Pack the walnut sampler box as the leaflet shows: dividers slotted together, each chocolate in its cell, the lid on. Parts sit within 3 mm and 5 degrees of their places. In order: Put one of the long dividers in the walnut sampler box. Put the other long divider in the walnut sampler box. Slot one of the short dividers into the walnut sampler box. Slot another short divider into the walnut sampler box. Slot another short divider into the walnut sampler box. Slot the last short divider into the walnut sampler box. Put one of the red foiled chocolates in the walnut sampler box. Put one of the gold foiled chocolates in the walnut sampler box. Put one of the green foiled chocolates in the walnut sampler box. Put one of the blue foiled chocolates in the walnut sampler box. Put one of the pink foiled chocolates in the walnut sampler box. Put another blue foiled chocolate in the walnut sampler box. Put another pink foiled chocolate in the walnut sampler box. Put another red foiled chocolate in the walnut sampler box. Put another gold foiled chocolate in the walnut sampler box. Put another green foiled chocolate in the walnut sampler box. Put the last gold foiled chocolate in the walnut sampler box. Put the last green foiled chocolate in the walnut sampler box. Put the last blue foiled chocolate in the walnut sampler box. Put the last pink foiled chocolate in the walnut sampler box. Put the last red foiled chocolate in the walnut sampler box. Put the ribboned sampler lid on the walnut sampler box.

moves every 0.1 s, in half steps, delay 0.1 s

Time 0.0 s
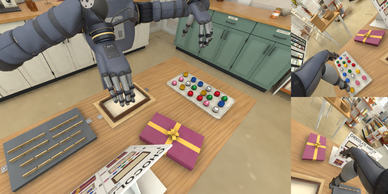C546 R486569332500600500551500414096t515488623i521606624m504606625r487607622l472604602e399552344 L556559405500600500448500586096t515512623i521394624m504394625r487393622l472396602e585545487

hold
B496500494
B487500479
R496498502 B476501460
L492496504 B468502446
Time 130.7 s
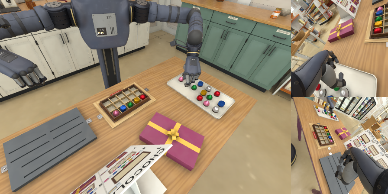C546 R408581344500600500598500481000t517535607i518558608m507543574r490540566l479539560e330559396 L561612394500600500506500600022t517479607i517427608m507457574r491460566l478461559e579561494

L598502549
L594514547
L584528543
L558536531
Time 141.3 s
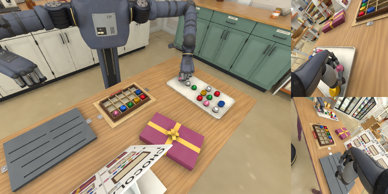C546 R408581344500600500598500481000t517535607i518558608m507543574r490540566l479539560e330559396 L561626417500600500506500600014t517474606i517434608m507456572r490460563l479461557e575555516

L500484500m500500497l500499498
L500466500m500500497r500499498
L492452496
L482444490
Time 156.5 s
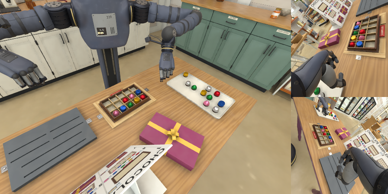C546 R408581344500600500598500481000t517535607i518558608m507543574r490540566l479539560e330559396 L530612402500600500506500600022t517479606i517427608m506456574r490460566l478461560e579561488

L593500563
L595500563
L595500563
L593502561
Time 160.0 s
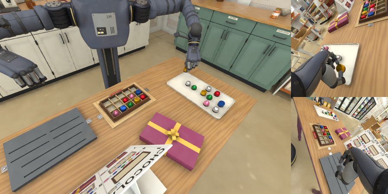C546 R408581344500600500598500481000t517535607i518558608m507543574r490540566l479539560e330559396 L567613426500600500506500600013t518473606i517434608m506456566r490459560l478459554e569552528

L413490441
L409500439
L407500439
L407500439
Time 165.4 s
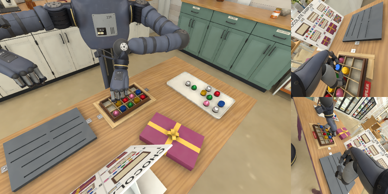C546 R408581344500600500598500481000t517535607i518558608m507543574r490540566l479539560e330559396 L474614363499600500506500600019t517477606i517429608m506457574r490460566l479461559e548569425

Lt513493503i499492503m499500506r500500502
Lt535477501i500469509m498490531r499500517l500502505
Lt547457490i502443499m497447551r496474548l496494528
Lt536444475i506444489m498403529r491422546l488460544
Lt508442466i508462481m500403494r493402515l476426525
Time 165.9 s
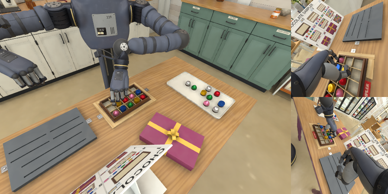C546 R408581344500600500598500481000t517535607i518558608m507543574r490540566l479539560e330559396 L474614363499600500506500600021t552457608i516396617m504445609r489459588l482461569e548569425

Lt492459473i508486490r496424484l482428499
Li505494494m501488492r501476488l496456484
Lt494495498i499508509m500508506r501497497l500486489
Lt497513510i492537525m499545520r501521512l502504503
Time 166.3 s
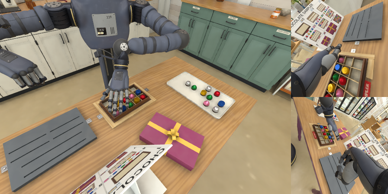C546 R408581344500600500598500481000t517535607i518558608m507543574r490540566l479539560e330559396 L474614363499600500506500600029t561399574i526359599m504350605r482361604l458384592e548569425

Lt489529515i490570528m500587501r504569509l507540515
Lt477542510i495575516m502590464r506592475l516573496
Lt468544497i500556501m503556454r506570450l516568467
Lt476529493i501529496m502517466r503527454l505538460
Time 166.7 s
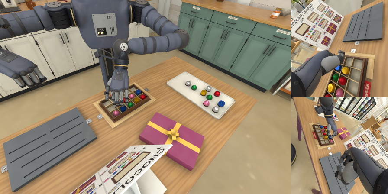C546 R408581344500600500598500481000t517535607i518558608m507543574r490540566l479539560e330559396 L474614363499600500506500600000t547424588i516423629m504440610r487433613l472423603e548569425

Lt485517494i500510498m501502488l505508476
Lt494505497m500500494r500500494l503500491
L502498500t498502499i500503499l501500495
L502488500t499501499
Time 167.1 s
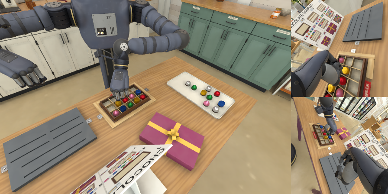C546 R408581344500600500598500481000t517535607i518558608m507543574r490540566l479539560e330559396 L474614363499600500506500600000t522454581i517450625m506456576r490460567l477461563e548569425

L506478502t499501499
L522488506i500501500
L540506510
L542524508
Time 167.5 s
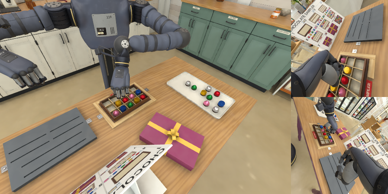C546 R408581344500600500598500481000t517535607i518558608m507543574r490540566l479539560e330559396 L476611363499600500506500600000t521456580i517452625m506456574r490460566l477461559e550568426

L530530506500500498500
L512522504
L502508502
hold
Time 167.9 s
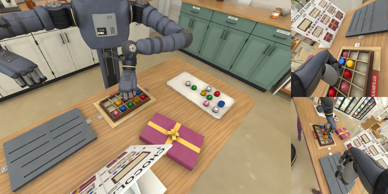C546 R408581344500600500598500481000t517535607i518558608m507543574r490540566l479539560e330559396 L482616365500600500506500600000t521456580i517453624m506456574r490460566l477461559e554570431

hold
L502508498
L500514498
L498518498
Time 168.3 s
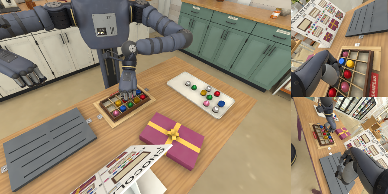C546 R408581344500600500598500481000t517535607i518558608m507543574r490540566l479539560e330559396 L482616364500600500506500600000t521456580i517453624m506456574r490460566l477461559e554571431

L498514500
L500508504
L500502506
L500500506
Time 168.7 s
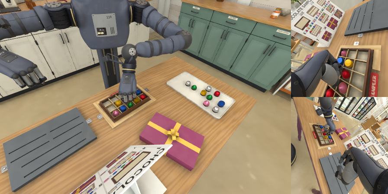C546 R408581344500600500598500481000t517535607i518558608m507543574r490540566l479539560e330559396 L482619364500600500506500600000t521456580i517453624m506456574r490460566l477461559e554572431

L500500504
L500500502
hold
L500496500
L500490498
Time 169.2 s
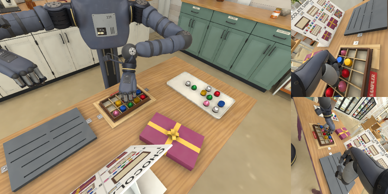C546 R408581344500600500598500481000t517535607i518558608m507543574r490540566l479539560e330559396 L482619365500600500506500600000t521456580i517453624m506456574r490460566l477461559e554572431

L500480498
L500472496
L500466488e498474492
L500464478
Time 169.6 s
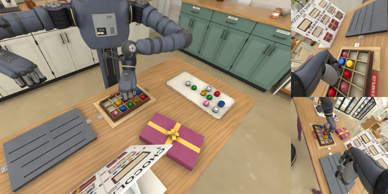C546 R408581344500600500598500481000t517535607i518558608m507543574r490540566l479539560e330559396 L482615365500600500506500600000t521456580i517453624m506456574r490460566l477461559e554571431

L498466474
L498474476
L498484486
hold
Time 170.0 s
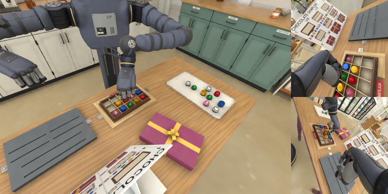C546 R408581344500600500598500481000t517535607i518558608m507543574r490540566l479539560e330559396 L482609359500600500506500600000t521456580i517453624m506456574r490460566l477461559e552566428

hold
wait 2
Lt500500502i500496501
Lt499502517i498482504
Lt497518538i497462504l501500500
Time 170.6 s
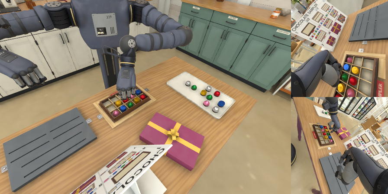C546 R408581344500600500598500481000t517535607i518558608m507543574r490540566l479539560e330559396 L482608359500600500506500600000t521456581i517452625m506456574r490460566l477461559e552566428

Lt495546540i498452500
Lt495550525i499459495
Lt497538506i501476495l501500500
Lt499518498
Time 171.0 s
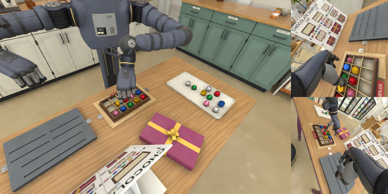C546 R408581344500600500598500481000t517535607i518558608m507543574r490540566l479539560e330559396 L482608359500600500506500600056t516501625i515404626m506456574r490460566l478461559e552566428

Li500493498
hold
hold
L520500508t500494501i500503501
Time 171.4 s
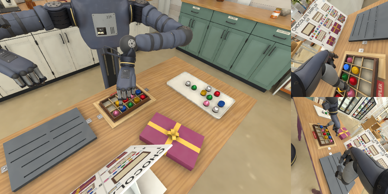C546 R408581344500600500598500481000t517535607i518558608m507543574r490540566l479539560e330559396 L482608359500600500506500600071t515512623i515395624m506456574r490460566l479461560e552566428

L542500518t500485501i500511501
L568502529t500484498i500512501
L588504537t500486493i500512498
L600504543t500487485i500512489e565496585
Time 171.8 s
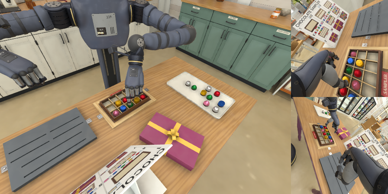C546 R408581344500600500598500481000t517535607i518558608m507543574r490540566l479539560e330559396 L492609364500600500506500600050t515496623i515407625m506456574r490460566l479461560e558566434

L604504545t501490486i501514483e563490593
L604504545t501489490i501510486e557490600
L604504545i501508493
L604502543t500493498i499499502r500500499
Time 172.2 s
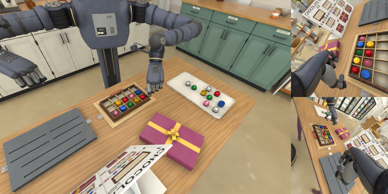C546 R408581344500600500598500481000t517535607i518558608m507543574r490540566l479539560e330559396 L514609373500600499506501600027t517482608i516423609m506456574r490460566l479461560e571565454

L604504545t500498499i500503499r500499500
L604504545i501503498r500500499
L604504545t500500499i501505497m500500497r500500497l500499498
L604504545t500501500i500501500m500501500r500500501l500499500
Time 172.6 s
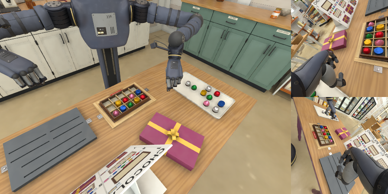C546 R408581344500600500598500481000t517535607i518558608m507543574r490540566l479539560e330559396 L537610383500600500506500600022t517478606i517427607m506456574r490460566l479461559e578563475

L604504543i500502500r500500501
L604504543i500499500m500500502
L604506545
L598518543l500501500
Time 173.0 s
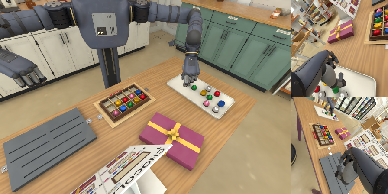C546 R408581344500600500598500481000t517535607i518558608m507543574r490540566l479539560e330559396 L559611392500600500506500600022t517479606i517428607m506457574r490460566l478460559e579561492

L588532537
L562538525
L536536516
L514522506l501500500
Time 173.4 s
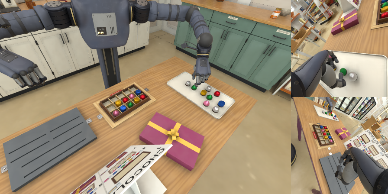C546 R408581344500600500598500481000t517535607i518558608m507543574r490540566l479539560e330559396 L575618399500600500506500600022t517479606i517427607m506456575r490460566l478461559e578559502

L504506502
L500500500
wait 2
L500514496
L502526494t500496500i500504500
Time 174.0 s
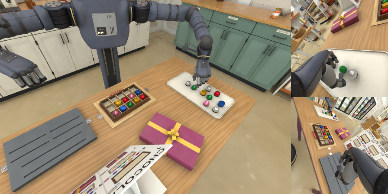C546 R408581344500600500598500481000t517535607i518558608m507543574r490540566l479539560e330559396 L576620400500600500506500600022t517479606i517427607m506456575r490460566l479461559e578560502

L502532496t500495500
L500528498i501505500
L500518500i501505500
Lt501499500
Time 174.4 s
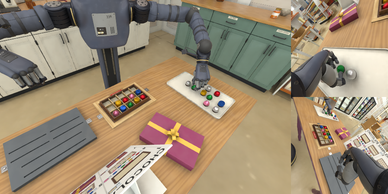C546 R408581344500600500598500481000t517535607i518558608m507543574r490540566l479539560e330559396 L576625399500600500506500600016t517475606i517431607m506456575r490460566l479461559e578561501

Lt501498500i500504500
Lt500502500i500501500
Lt500499499i500502499m500500498r500500498l500499499
Lm500500497r500500497l500500497
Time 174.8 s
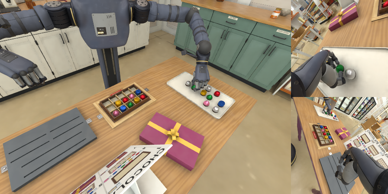C546 R408581344500600500598500481000t517535607i518558608m507543574r490540566l479539560e330559396 L576626399500600500506500600014t517474607i518434608m506456575r490460566l479461559e578561500

Lt500497499i500503499m500500497
Lm500500497r500500497l501500497
L500498500i501504499m500500497r500500497
L500484500m500500497l500499498
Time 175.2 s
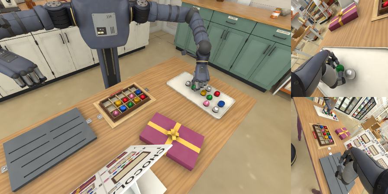C546 R408581344500600500598500481000t517535607i518558608m507543574r490540566l479539560e330559396 L576626399500600500506500600013t517474606i517434608m506456571r490460563l479461556e578561500

L498466500m500500497r500499498
L492452498
L480444492
L456442482m500500499r500499499l500499499
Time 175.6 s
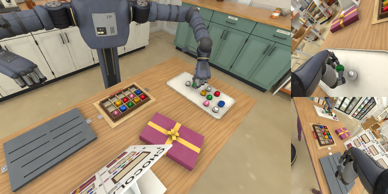C546 R408581344500600500598500481000t517535607i518558608m507543574r490540566l479539560e330559396 L576620399500600500506500600013t517473607i518434608m506456567r490459560l478460554e578560501

L432446473502500502500e506494472
L414466465e506496458
L402486461500500500500
L396500461
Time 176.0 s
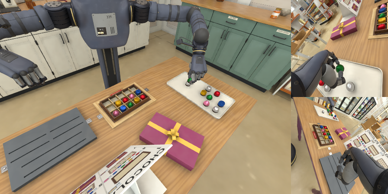C546 R408581344500600500598500481000t517535607i518558608m507543574r490540566l479539560e330559396 L563610393500600500506500600013t517473607i518434608m506456566r490459559l478459554e579559496

L396500461
L396500461
L396500459
L398500459e485506410
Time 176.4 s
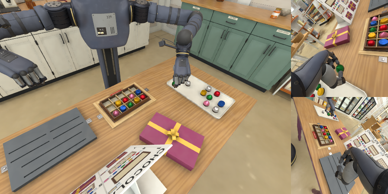C546 R408581344500600500598500481000t517535607i518558608m507543574r490540566l479539560e330559396 L541610385500600500506500600013t517473607i518434608m506456566r490459559l478459554e579562481

L398498461e477508406
L396498461e471508404
L396500461
L398500461
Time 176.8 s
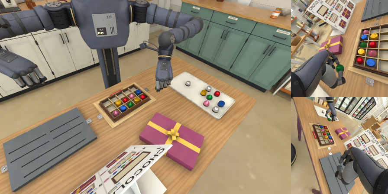C546 R408581344500600500598500481000t517535607i518558608m507543574r490540566l479539560e330559396 L519609376500600500506500600013t517473607i518434608m506456566r490459559l478459554e574564461

L398498461
L396498461
L396498459e431502409
L398500459e429498417
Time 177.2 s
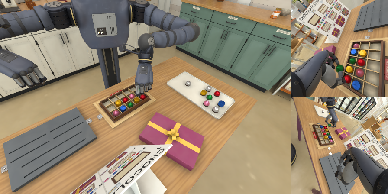C546 R408581344500600500598500481000t517535607i518558608m507543574r490540566l479539560e330559396 L497609368500600500506500600013t517473607i518434608m506456566r490459559l478459554e563566441

L398502461
L402512465
L412522469
L438530477
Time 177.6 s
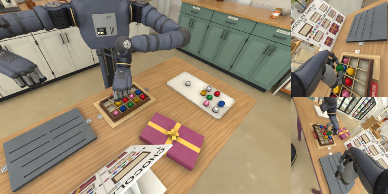C546 R408581344500600500598500481000t517535607i518558608m507543574r490540566l479539560e330559396 L475610359500600501506500600013t517473607i518434608m506456566r490459559l478459554e547567424

L466530486
L486520496
hold
L500500500
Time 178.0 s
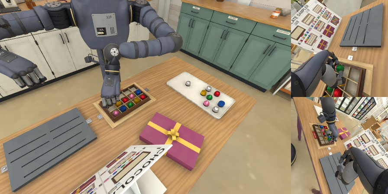C546 R408581344500600500598500481000t517535607i518558608m507543574r490540566l479539560e330559396 L466616356500600500506500600013t517473607i518434608m506456566r490459559l478459554e539571419

hold
hold
hold
L502514502
L502530502e500508502
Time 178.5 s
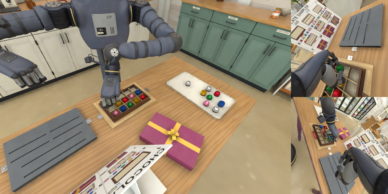C546 R408581344500600500598500481000t517535607i518558608m507543574r490540566l479539560e330559396 L465616356500600500506500600013t517473607i518434608m506456566r490459559l478459554e539571419

L502536502
L500530500i500503499
L500518500t500499500i500501500
L500506500t500501500i500499500
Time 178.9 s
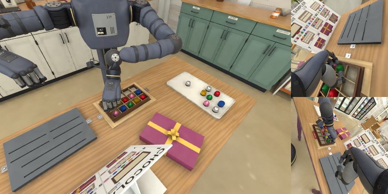C546 R408581344500600500598500481000t517535607i518558608m507543574r490540566l479539560e330559396 L466623356500600500506500600013t517473606i518434608m506456566r490459559l478459554e539573420

Lt500503500i500498500
Lt500504501i500496500
Lt499503500i499495500m500500503r500500502l500500502
Lm500500505r500502503
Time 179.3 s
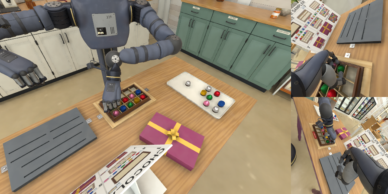C546 R408581344500600500598500481000t517535607i518558608m507543574r490540566l479539560e330559396 L466624356500600500506500600017t517476607i518432608m506456566r490459559l478459554e539574420

Lm500500506r500502503l501502503
Lr500501503l501502503
Lm500500503l501501503
Lr500500502l500500502
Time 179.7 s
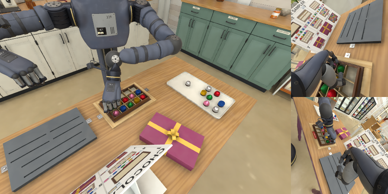C546 R408581344500600500598500481000t517535607i518558608m507543574r490540566l479539560e330559396 L466623356500600500506500600020t516477607i517428608m506456573r490460563l479461557e539574420

Lr500500502l500500502
hold
L500498500r500499501
L500488500
L502476502t500502500i500499500
L506470502
